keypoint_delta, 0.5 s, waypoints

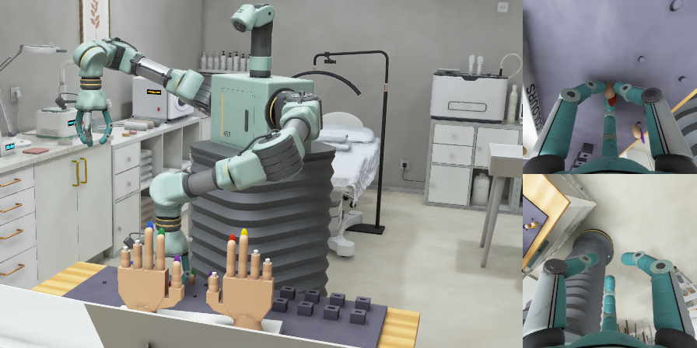R -481 348 1947, 0 100 0, -1 0 100, 39, tips 0 -28 146, 24 14 146, -24 14 147. L -200 621 1509, 0 100 0, -61 0 80, 16, tips 0 15 147, 14 -8 148, -14 -8 148. Base. Camera 653, 1 22 98, 100 -4 0

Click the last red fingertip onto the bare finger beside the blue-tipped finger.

R500500499499501501499500501t500501500i500500500m500500500 L500475498510501486491501512t500483491i479513486m522513486 B500500500
